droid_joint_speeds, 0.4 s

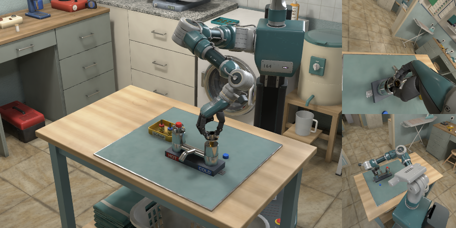R joints 112 31 -120 93 79 -94 126, 593 -179 163, -1 1 -100, 37 -93 -1, 26, tips 15 26 124, 23 66 126, 7 66 126, -10 43 56, -22 41 51. Torso joints 674. Base. Camera 2014 59 1001, -85 -23 -47, -26 97 -1

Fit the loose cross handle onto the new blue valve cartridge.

[-0.02, 0.00, 0.00, 0.00, -0.01, 0.01, 0.01, 0.89, 0.000, 0.000, 0.000, 0.000, 0.000, 0.000, 0.000, 0.000, 0.000, 0.000, 0.000, 0.000, 0.000, 0.000, 0.000, 0.000, 0.000, 0.000, 0.000]
